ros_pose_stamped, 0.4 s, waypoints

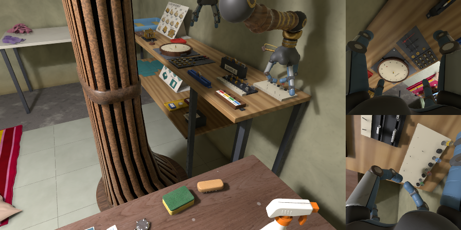R 631 -314 977, 0 0 -100, 86 -50 0, 12, tips 0 -16 163, 146 0 157, 0 15 163, -146 0 157. L 663 337 1145, 0 0 -100, 0 -100 0, 195, tips 0 110 179, 110 0 179, 0 -110 179, -110 0 179. Base. Camera -324 -927 1447, 42 72 -55, 87 -50 0
right_pose: {position: {x: 0.6307, y: -0.3139, z: 0.9772}, orientation: {x: -0.867, y: -0.499, z: -0.001, w: 0.001}}
right_gripper: {position: 0.0116}
right_thumb: {thumb_x: 0.0000, thumb_y: -0.0159, thumb_z: 0.1625}
right_index: {index_x: 0.1460, index_y: 0.0001, index_z: 0.1573}
right_middle: {middle_x: -0.0001, middle_y: 0.0153, middle_z: 0.1626}
right_ring: {ring_x: -0.1458, ring_y: 0.0000, ring_z: 0.1574}
left_pose: {position: {x: 0.6628, y: 0.3368, z: 1.1448}, orientation: {x: -1.000, y: 0.000, z: 0.001, w: 0.001}}
left_gripper: {position: 0.1954}
left_thumb: {thumb_x: 0.0000, thumb_y: 0.1097, thumb_z: 0.1788}
left_index: {index_x: 0.1098, index_y: 0.0000, index_z: 0.1788}
left_middle: {middle_x: 0.0000, middle_y: -0.1098, middle_z: 0.1788}
left_ring: {ring_x: -0.1098, ring_y: 0.0000, ring_z: 0.1788}
base: {forward: 0.0000, left: 0.0000, turn_left: 0.000}

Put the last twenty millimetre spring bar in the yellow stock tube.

right_pose: {position: {x: 0.6300, y: -0.3142, z: 0.9504}, orientation: {x: -0.865, y: -0.502, z: 0.000, w: 0.000}}
right_gripper: {position: 0.0123}
right_thumb: {thumb_x: 0.0000, thumb_y: -0.0162, thumb_z: 0.1626}
right_index: {index_x: 0.1462, index_y: 0.0001, index_z: 0.1572}
right_middle: {middle_x: -0.0001, middle_y: 0.0157, middle_z: 0.1631}
left_pose: {position: {x: 0.6631, y: 0.3370, z: 1.1446}, orientation: {x: -1.000, y: 0.000, z: 0.000, w: 0.001}}
base: {forward: -0.0001, left: -0.0002, turn_left: 0.000}
